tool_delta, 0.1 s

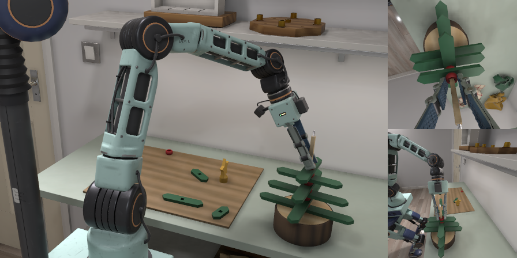R 317 521 1072, 45 88 -18, 38 0 92, 25. Base. Camera 746, 1 38 93, 100 -2 0

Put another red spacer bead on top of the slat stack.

R500500500500500500519
